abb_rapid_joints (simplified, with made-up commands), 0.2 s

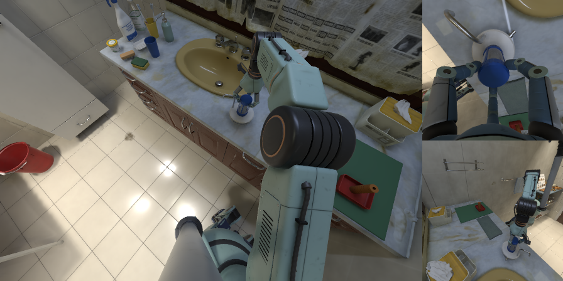R joints -56 53 50 -8 72 86, 356 556 134, 0 0 -100, 88 -47 -1, 48, tips 0 -30 146, 30 16 145, -27 17 146. Torso joints 248. Camera 1 260 671, 19 34 -92, 87 -49 0
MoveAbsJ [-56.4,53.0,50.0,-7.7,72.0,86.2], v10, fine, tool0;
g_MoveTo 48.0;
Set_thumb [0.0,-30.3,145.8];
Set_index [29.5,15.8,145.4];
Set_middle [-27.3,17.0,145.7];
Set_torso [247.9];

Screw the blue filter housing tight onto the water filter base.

MoveAbsJ [-56.1,53.7,49.2,-7.6,72.5,94.4], v20, fine, tool0;
g_MoveTo 33.1;
Set_thumb [0.0,3.4,127.7];
Set_index [-13.2,-5.7,118.4];
Set_middle [13.9,-6.9,117.7];
